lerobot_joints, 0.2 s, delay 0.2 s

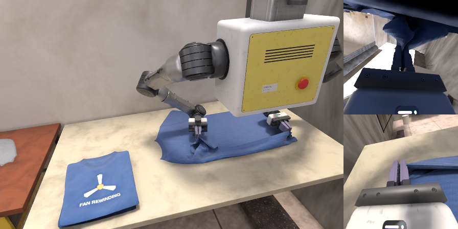R joints 51 50 -112 105 117 -94 51, 141 -271 64, -99 0 -17, 0 100 0, 4. L joints 64 25 -123 95 127 -97 50, 209 170 76, -94 29 -17, -29 -96 0, 4. Torso joints 429. Base. Camera -626 453 688, 86 -16 -49, -22 -97 -6
{"right_j1.pos": 50.6, "right_j2.pos": 50.1, "right_j3.pos": -111.7, "right_j4.pos": 104.6, "right_j5.pos": 116.9, "right_j6.pos": -94.1, "right_j7.pos": 50.6, "right_grip.pos": 4, "left_j1.pos": 64.0, "left_j2.pos": 24.8, "left_j3.pos": -123.4, "left_j4.pos": 95.4, "left_j5.pos": 126.9, "left_j6.pos": -97.0, "left_j7.pos": 49.9, "left_grip.pos": 4, "t1.pos": 428.7, "forward.pos": 0.0, "left.pos": 0.0, "turn_left.pos": 0.0}

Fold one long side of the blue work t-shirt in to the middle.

{"right_j1.pos": 51.0, "right_j2.pos": 49.6, "right_j3.pos": -111.3, "right_j4.pos": 103.3, "right_j5.pos": 117.5, "right_j6.pos": -95.1, "right_j7.pos": 50.2, "right_grip.pos": 1, "left_j1.pos": 64.4, "left_j2.pos": 21.8, "left_j3.pos": -123.4, "left_j4.pos": 90.1, "left_j5.pos": 125.7, "left_j6.pos": -101.9, "left_j7.pos": 46.4, "left_grip.pos": 0, "t1.pos": 428.8, "forward.pos": -0.1, "left.pos": 0.0, "turn_left.pos": 0.0}
